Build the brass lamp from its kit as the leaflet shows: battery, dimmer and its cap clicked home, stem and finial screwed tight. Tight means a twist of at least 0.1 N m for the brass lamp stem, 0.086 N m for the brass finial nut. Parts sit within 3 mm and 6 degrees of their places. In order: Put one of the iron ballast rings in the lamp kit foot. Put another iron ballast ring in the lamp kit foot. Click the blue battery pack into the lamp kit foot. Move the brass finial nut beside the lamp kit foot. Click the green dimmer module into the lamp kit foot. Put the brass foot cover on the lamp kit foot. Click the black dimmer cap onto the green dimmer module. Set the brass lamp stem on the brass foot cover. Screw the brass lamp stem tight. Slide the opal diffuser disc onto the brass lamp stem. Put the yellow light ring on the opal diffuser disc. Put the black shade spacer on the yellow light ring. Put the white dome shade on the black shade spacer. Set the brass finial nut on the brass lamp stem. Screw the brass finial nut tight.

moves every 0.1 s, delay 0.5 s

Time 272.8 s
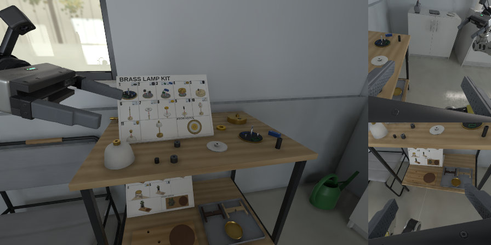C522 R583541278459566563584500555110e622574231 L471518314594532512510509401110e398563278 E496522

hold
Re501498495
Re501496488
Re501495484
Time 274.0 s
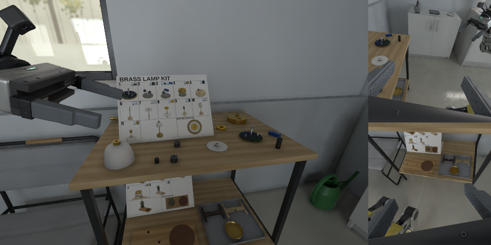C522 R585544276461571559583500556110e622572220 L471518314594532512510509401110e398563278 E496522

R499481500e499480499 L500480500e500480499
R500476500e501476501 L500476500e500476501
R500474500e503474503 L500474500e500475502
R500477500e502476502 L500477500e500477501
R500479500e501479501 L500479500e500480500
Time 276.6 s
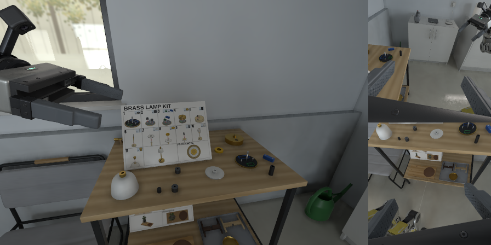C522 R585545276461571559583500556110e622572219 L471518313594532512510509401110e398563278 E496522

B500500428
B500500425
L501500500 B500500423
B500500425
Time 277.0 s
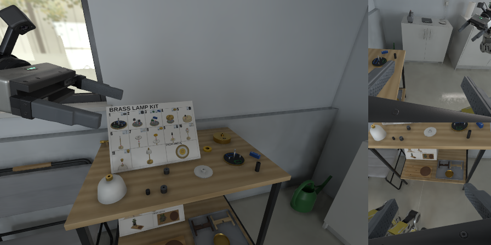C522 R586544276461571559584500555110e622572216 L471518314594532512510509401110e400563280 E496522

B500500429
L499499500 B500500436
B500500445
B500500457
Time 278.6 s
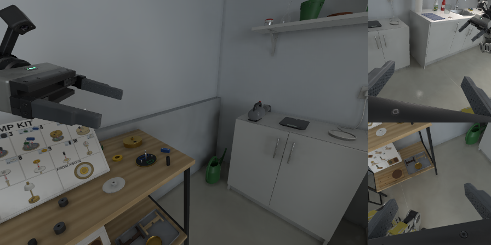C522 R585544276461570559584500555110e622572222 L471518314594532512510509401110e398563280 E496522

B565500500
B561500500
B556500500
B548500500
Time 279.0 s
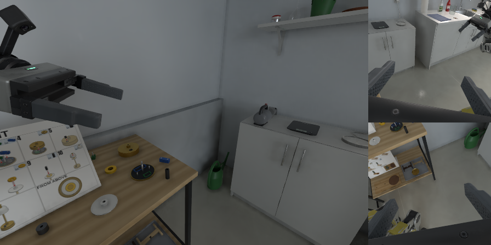C522 R585544276461571559584500555110e622572223 L471518314594532512510509401110e398563281 E496522

B538500500
B527500500
B516500500
B505500502
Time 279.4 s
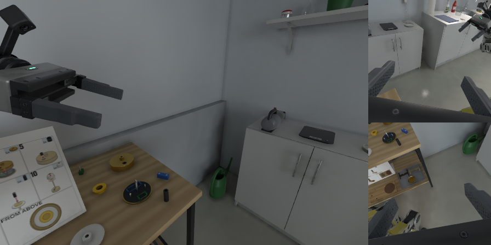C522 R585544276461571559584500555110e622572222 L471518314594532512510509401110e398563280 E496522

B500500511
B499500525
R499500501500499500500 L499500500 B500500541
B501500554
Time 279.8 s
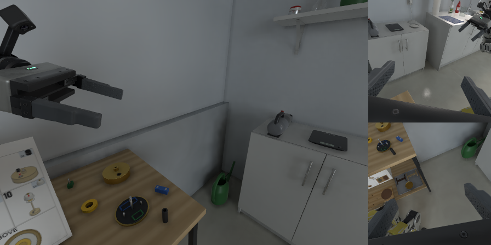C522 R585544276461571559584500555110e622572219 L471518314594532512510509401110e398563277 E496522

L498500499 B501500564
B500500570
B500500573
R500500500 B500500572
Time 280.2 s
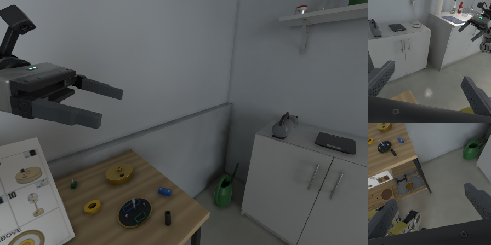C522 R585544276461570559584500555110e622572220 L471518314594532512510509401110e398563278 E496522

B500500568
B500500560
B500500550
B500500536
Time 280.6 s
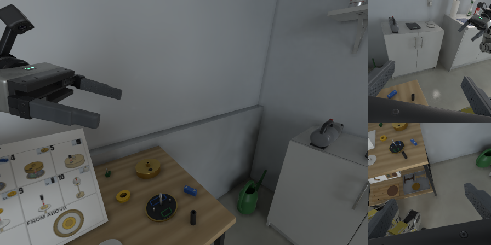C522 R585544276461571559583500556110e622572219 L470518313594532512510509401110e398563277 E496522

L501500500 B500500521
R501500499
L502500501
hold
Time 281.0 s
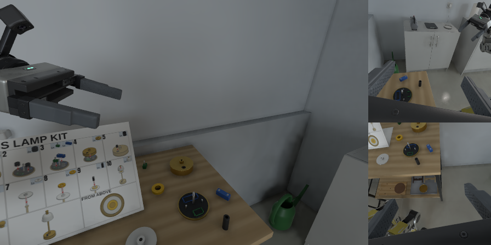C522 R585544276461571559583500556110e622572222 L470518313594532512510509401110e397563276 E496522

hold
hold
E504505
E518524
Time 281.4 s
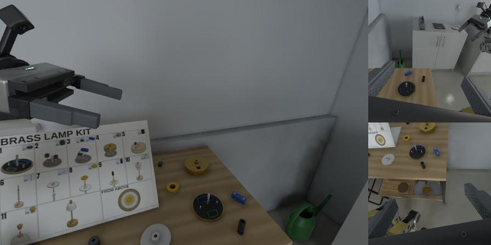C522 R585544276461571559583500556110e622572219 L471518313594532512510509401110e398563278 E496522

E537548
E548563
E542556
hold
hold
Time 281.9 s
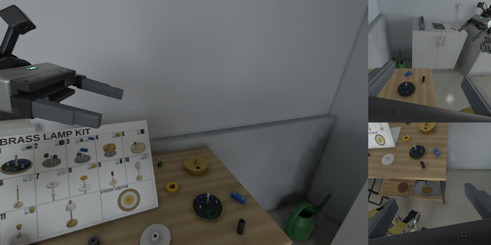C522 R586544276461571559583500555110e622572219 L471518314594532512510509401110e398563278 E497522

hold
hold
hold
hold
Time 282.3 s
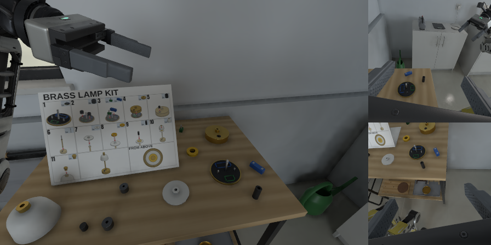C534 R593539263471571565591500541110e619567201 L486513319595532497493509401110e408558295 E506534

hold
L494502511500492502500
L488503523499483504500
L483504530499477504500
L482504533498475504500
L481505534497474505500
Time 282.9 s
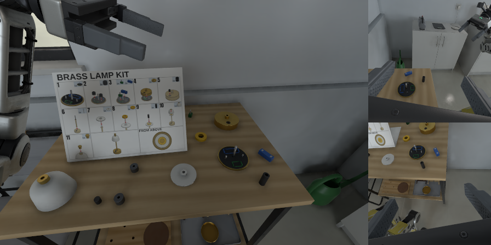C537 R594538259474571566593500537110e618566196 L490512320594532493489509401110e411556299 E508538

L480505534497474505500
L479505533497474505500
L479506533497474504500
L479507533496473504500
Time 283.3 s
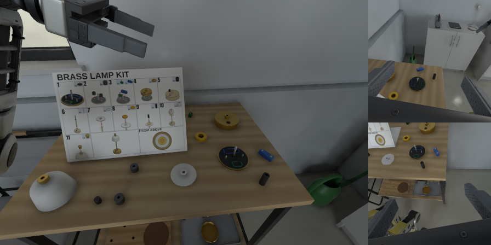C537 R594538259474571566593500537110e618566196 L484513329592537516514508401110e404554296 E508538

L478507532496474503500
L477507531496474503500
L478509531495474503500
L479510530495474502500
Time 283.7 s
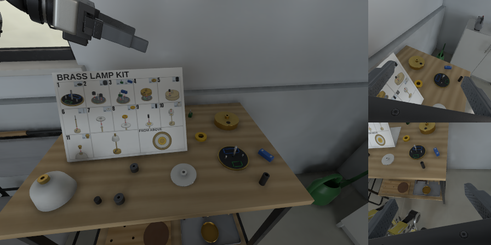C537 R594538259474571566593500537110e618566196 L477515342579544543545506411110e400550294 E508538

L478510529495474501500
L477510528495474501500
L478510528495474501500
L479511527495474500500
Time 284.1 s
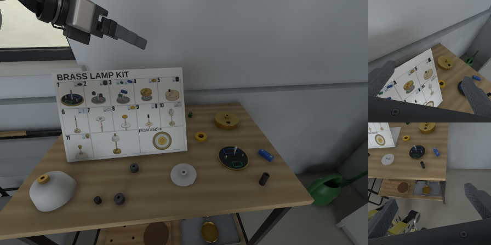C537 R594538259474571566593500537110e618566196 L468518356555550566575504434110e398546294 E508538

L480511525495475499500
L482509521495479499500
L486507517496483500500
L492504509498490500500
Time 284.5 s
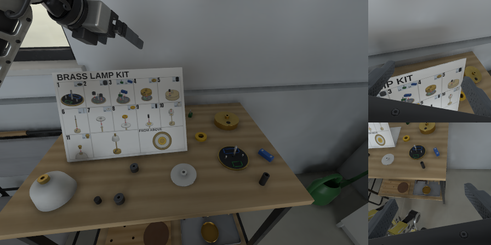C537 R594538259474571566593500537110e618566196 L458522368526557578594502467110e402542297 E508538

hold
hold
hold
hold
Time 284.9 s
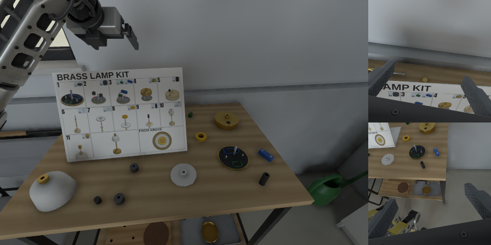C537 R594538259474571566593500537110e618566196 L450527379499563578600500502110e408540302 E508538

hold
R499509507498498508460e493504488
R499519516497496517460e487509482
R497527525496494523460e486512486
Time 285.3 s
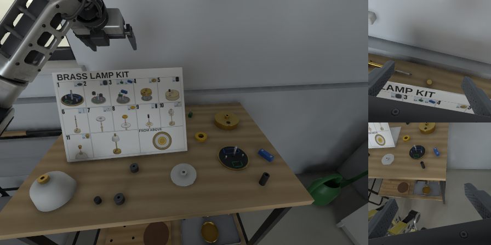C537 R594538259474571566593500537110e618566196 L448528381492564576599500511110e410539303 E508538

R492530532497493525479e489511494
R486532536497492524500 L500500501
R481532538497492522500e500508508
R475530538497492519500e505505515
R470527538497491516500
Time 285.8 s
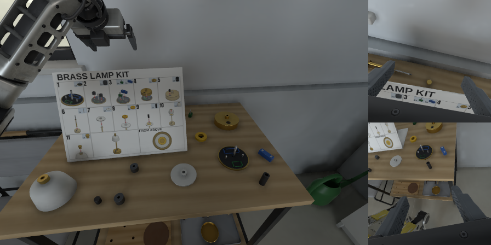C537 R594543264460567562590516541070e616567193 L448528381492564576599500510110e410539303 E508538

R465524536498490513500
R462522534498490511500
R459519531498491509500
R458517529499491507500e512493537
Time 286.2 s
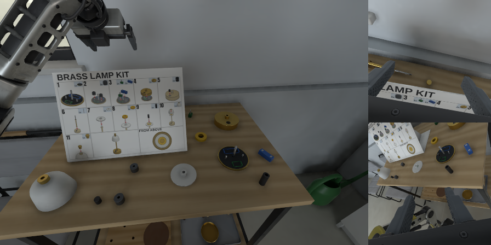C537 R585558281430550551571549550050e614571194 L448527381492564576599500510110e410539303 E508538

R456514526499491506500e506502541
R455513524499491505500e497513545
R452512521500490503500e489522546
R448510518501490502500e481526547
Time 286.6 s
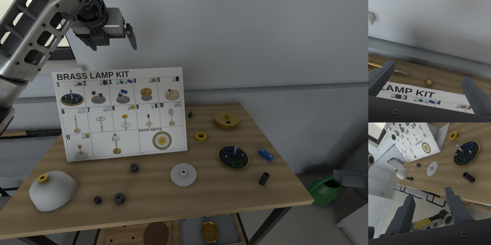C537 R570567295416539538554562557050e621567206 L448527381492564576599500511110e410539303 E508538

R446509515501490500500
R445508512502489499500
R445508509503489498500
R444508507503489497500
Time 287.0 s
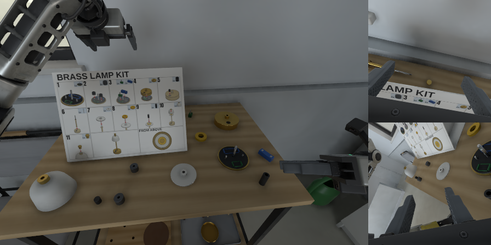C537 R551574305409533524540567563050e620572224 L448528381492564576599500511110e410539303 E508538

R444507504504489495500
R444507501505489495500
R444508497507490494500
R445509495508490493500
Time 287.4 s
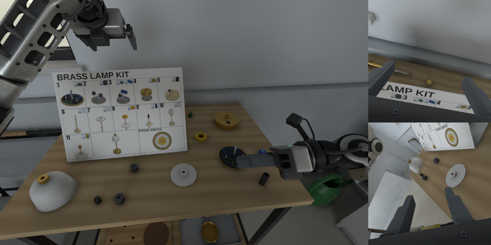C537 R530577310406532512531565569050e612579239 L448528381492564576599500511110e410539303 E508538

R445510493509489492500
R446511491510489492500
R447513488512489491500e461498525
R449515486515488490500e460497523
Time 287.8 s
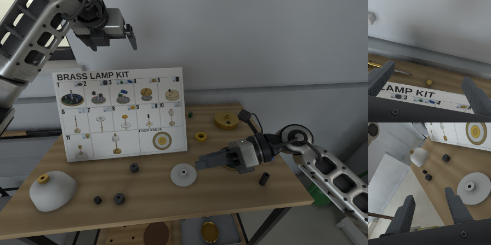C537 R507581312407538499523559577050e600584256 L448528381492564576599500511110e410539303 E508538

R450517486517488489500
R453519487520489489500
R458519490522490490500
R464518494524490491500
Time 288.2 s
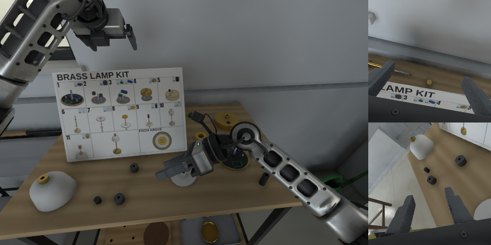C537 R484585308413549490516546587050e585584269 L448528381492564576599500511110e410539303 E508538

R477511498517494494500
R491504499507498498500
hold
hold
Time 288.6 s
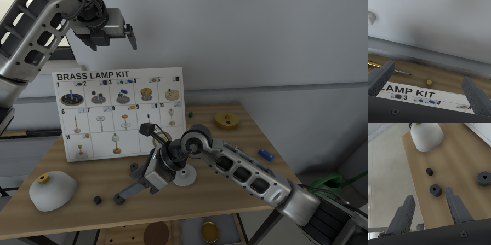C537 R461594302425566492503515599050e565580279 L448527381492564576599500511110e410539303 E508538

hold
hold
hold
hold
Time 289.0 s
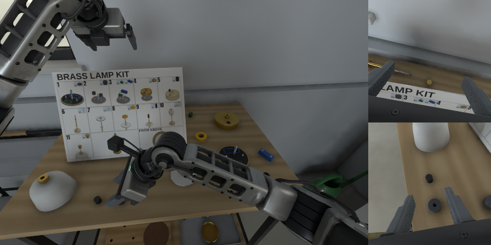C537 R455597301429571499498500600050e560578281 L448527381492564576599500510110e410539303 E508538

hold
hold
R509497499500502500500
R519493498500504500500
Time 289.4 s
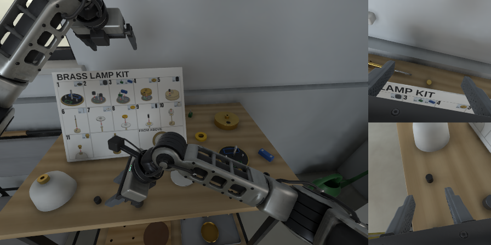C537 R455597301429571499498500600050e560579281 L448527381492564576599500510110e410539303 E508538

R529491498500506500500
R533491497500508500500
R533495496500508500500
R528500497500506500500
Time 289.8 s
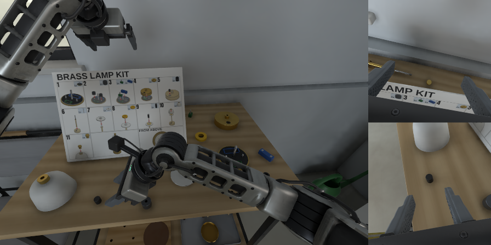C537 R456597301429571499499500600050e561579281 L448528381492564576599500510110e411539303 E508538

R519508498500505499500
R510513499499504499500
R503510500499502500500
hold
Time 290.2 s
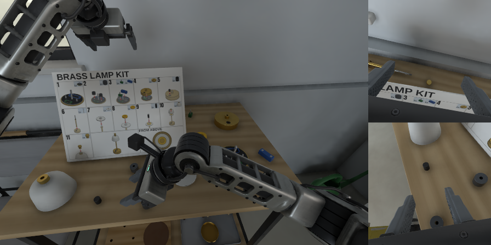C537 R469593300429570507510500600050e573580278 L448527381492564576599500510110e410539303 E508538

R500501500
hold
R500501500
R498506501501500500500
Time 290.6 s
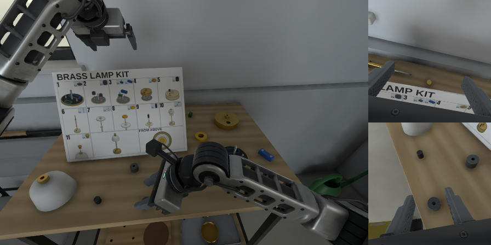C537 R475597299430571510515501599050e578581275 L448527381492564576599500510110e410539303 E508538

R497513501
R498517501
R499516501
R500514500
R500510500
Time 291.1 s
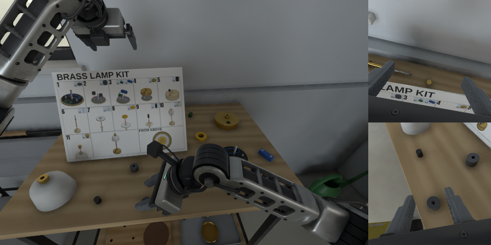C537 R475597299430571511515500599050e579582274 L448527381492564576599500510110e410539303 E508538

R501506500
hold
hold
R500500500500500499465
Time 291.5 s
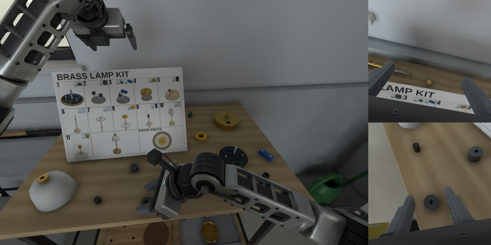C537 R474605300430571511515500599050e578584271 L448527381492564576599500510110e410539303 E508538

hold
hold
R500500500
hold
hold
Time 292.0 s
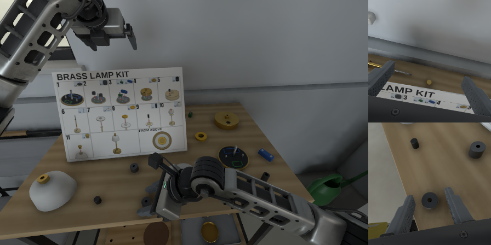C537 R474606300430571511515500599050e579585271 L448527381492564576599500510110e410539303 E508538

R500498500
R502489501
R506478503
R518473509
R531475516
R540478521500500501500
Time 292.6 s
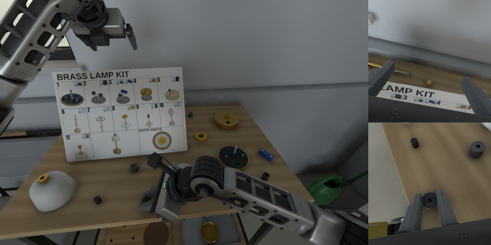C537 R474606300431571511515500599023e578585271 L448527381492564576599500510110e410539303 E508538

R544481523
R546484524
R547487525
R548489525
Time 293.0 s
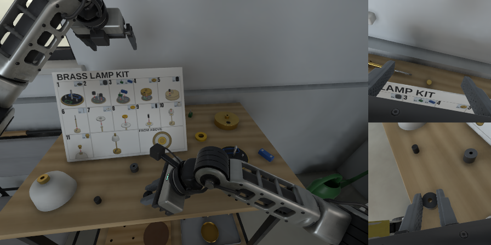C537 R479597302431571511516500599023e584580273 L448527381492564576599500510110e410539303 E508538

R548489524
R548491524
R548493525
R548495525
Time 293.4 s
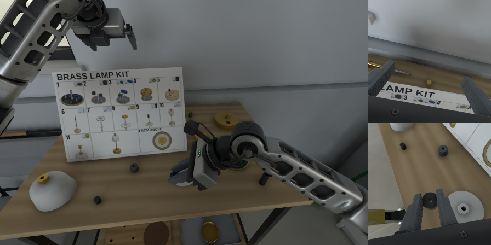C537 R496590311430571511516500599023e594574271 L448527381492564576599500510110e410539303 E508538

R548495525
R548498525
R547501525
R542509522
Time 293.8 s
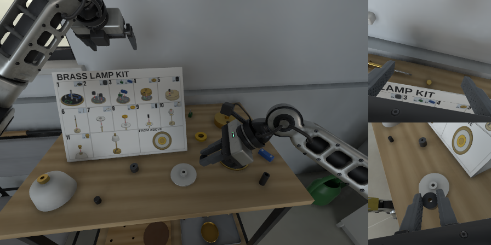C537 R516586321430571511516500599023e604569267 L448527381492564576599500510110e410539303 E508538

R534515518
R521524510
R508528504
R501520501
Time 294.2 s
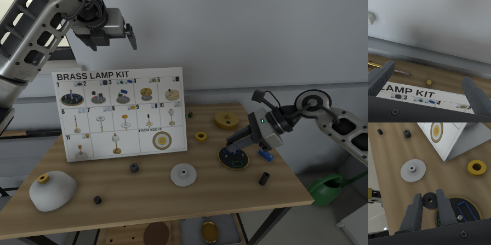C537 R537584332430570511515500599023e609564265 L448527381492564576599500510110e410539303 E508538

R500508500
hold
hold
R499504500
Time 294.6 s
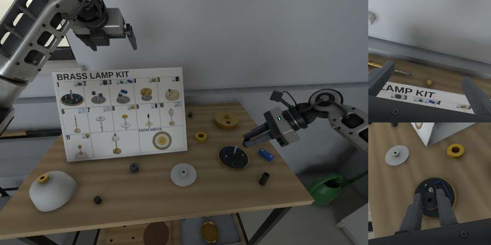C537 R552592339430570511515500599023e609565264 L448527381492564576599500510110e410539303 E508538

R499509501
R498510501
R499508500
hold
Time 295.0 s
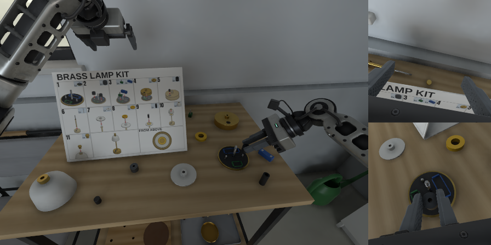C537 R552595339430571511516500599023e609566264 L448527381492564576599500510110e410539303 E508538

hold
R499500500
hold
hold
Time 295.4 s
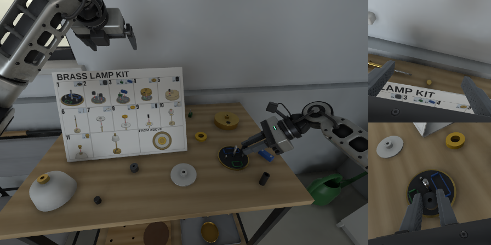C537 R551598340430571511516500599023e608567264 L448527381492564576599500510110e410539303 E508538

hold
hold
R500500501
R500502501
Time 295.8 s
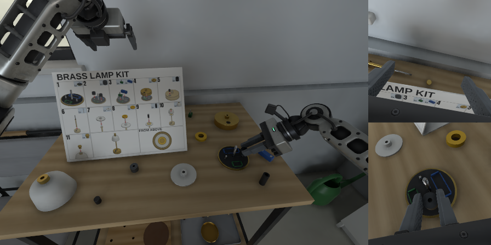C537 R551599340430571511516500599023e608567264 L448527381492564576599500510110e410539303 E508538

R500503500
R500505500
R500505500
R500505500
R500505500
R500505500
R500505500
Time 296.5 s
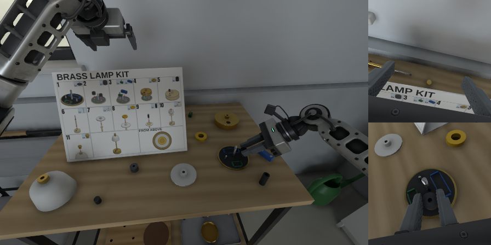C537 R551600340430571511516500599023e608567264 L448527381492564576599500510110e410539303 E508538

R500505500
R500504500
R500503500
hold
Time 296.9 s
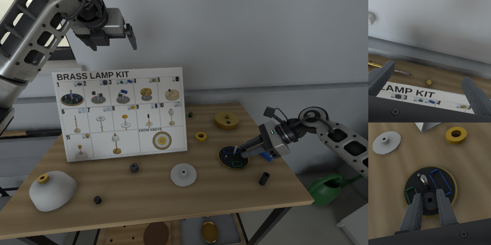C537 R551602340430571511516500599023e607568264 L448527381492564576599500510110e410539303 E508538

hold
R500502500499500499511
hold
hold
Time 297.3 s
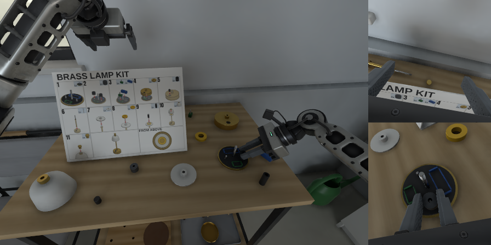C537 R551604340430571511516500599023e607569264 L448527381492564576599500510110e410539303 E508538

hold
R500493500
R500482500
R500471500
R498464500500501500500
